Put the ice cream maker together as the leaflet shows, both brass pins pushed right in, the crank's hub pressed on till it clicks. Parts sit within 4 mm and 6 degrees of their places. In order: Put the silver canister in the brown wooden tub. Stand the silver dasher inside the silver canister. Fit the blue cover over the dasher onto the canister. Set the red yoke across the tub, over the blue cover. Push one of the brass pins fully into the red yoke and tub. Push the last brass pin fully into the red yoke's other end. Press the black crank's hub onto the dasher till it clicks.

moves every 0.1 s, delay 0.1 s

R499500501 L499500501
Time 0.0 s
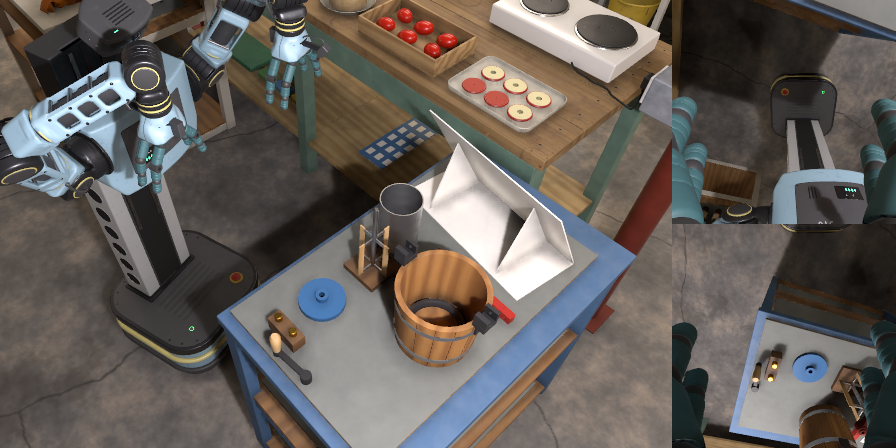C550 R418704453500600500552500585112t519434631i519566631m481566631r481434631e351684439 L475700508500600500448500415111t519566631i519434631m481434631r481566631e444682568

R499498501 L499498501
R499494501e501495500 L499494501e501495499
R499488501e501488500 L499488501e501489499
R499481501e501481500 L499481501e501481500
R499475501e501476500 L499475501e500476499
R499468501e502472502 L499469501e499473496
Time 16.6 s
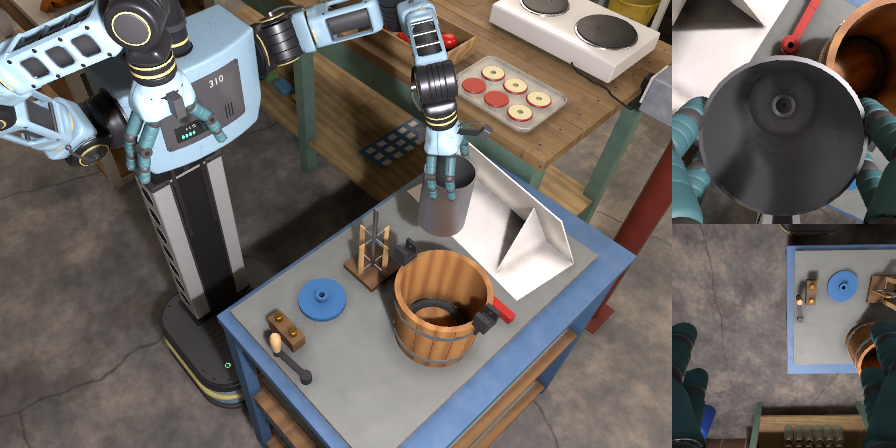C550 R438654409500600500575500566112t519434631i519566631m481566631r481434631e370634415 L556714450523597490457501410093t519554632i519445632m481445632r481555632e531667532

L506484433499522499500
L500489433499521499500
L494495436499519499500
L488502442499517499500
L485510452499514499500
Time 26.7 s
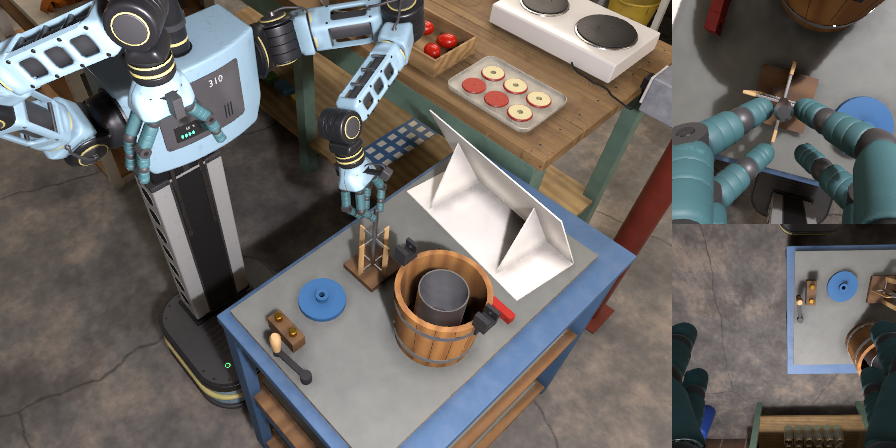C550 R438654409500600500575500566112t519434631i519566631m481566631r481434631e370634415 L515747459529594481445500416011t518513631i519486631m481486631r481515631e533676536

Lt500500499i500499500m500505500r500496500
Li500499500m500505500r500496501
Lm500505500r500496501
Lm500504500r500495500
Lt500501500i500501499m500501499
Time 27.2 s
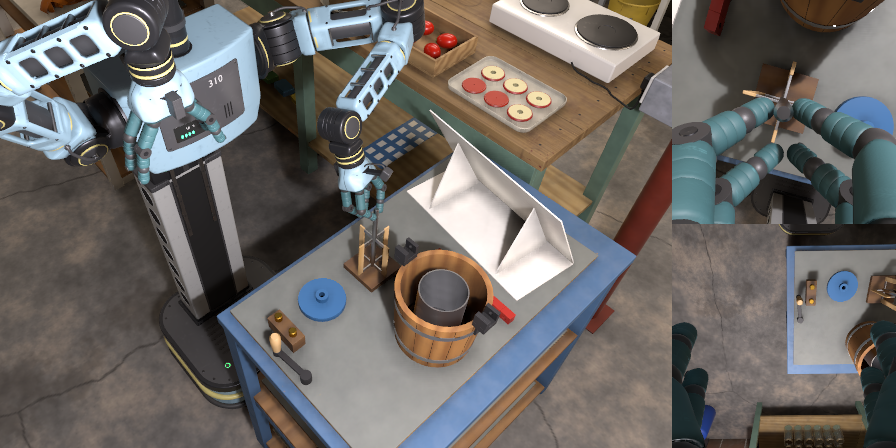C550 R438654409500600500575500566112t519434631i519566631m481566631r481434631e370634415 L515747459529594481445500416010t518513631i519486631m481493631r481510631e533676536

Lt500493497i500513495m500511494r500488494
Lt500485494i500524489m500522487r500478487
L499498501t500480490i500530482m500529480r500471480
L499491501i500529483m500528481
L499482500
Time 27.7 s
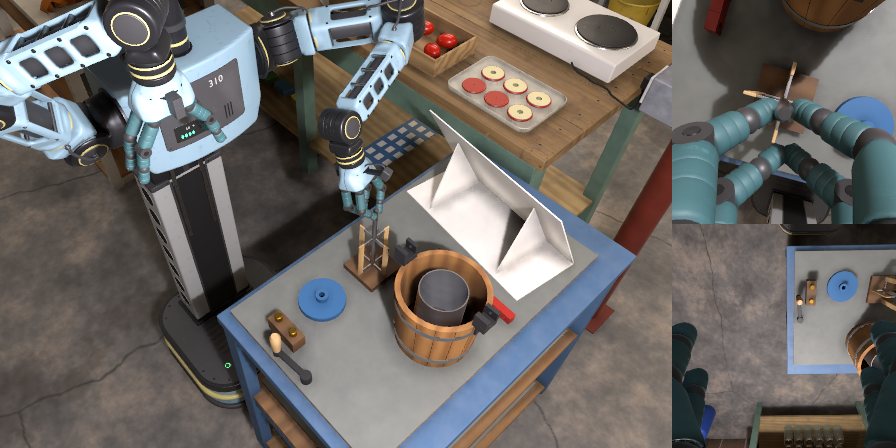C550 R438654409500600500575500566112t519434631i519566631m481566631r481434631e370634415 L515747459529594481445500416005t518511630i519489630m481496630r481506630e533676536

L499470500r500473482
L499459500
L499448500e495480508
L500440500e493477506
L500434498
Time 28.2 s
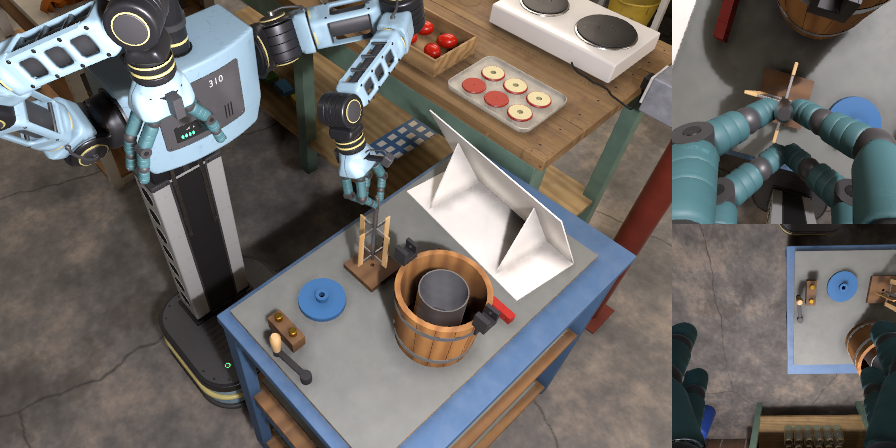C550 R438654409500600500575500566112t519434631i519566631m481566631r481434631e370634415 L515735459529594481445500416005t518511630i519489630m481496630r481506630e532672538

L501432497
L504431494
L506431490
L510434485e490476486
L514438479501501500500e490476481
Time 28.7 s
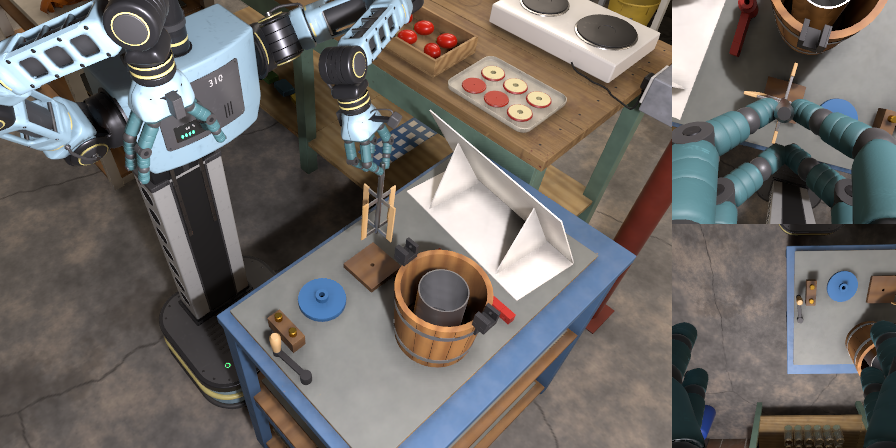C550 R438654409500600500575500566112t519434631i519566631m481566631r481434631e370634415 L517706457529594481445500416005t518511630i519489630m481496630r481506630e528661538

L520447472e490479474
L526457464e490484468
L532472457e491489462
L536485451e491495457
L539498448e491501454
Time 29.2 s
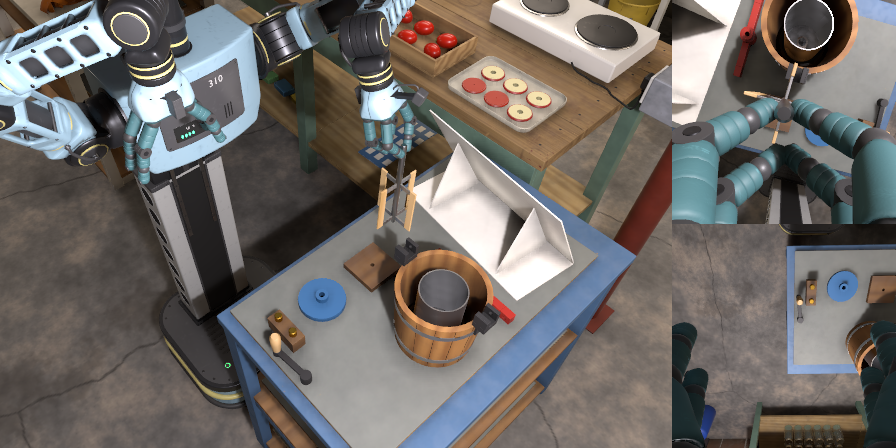C550 R438654409500600500575500566112t519434631i519566631m481566631r481434631e370634415 L527687443527595482444500417005t518511630i519489630m481496630r481506630e524654524

L539508448e490506452
L537517451
L534522455
L529525462
L523528470
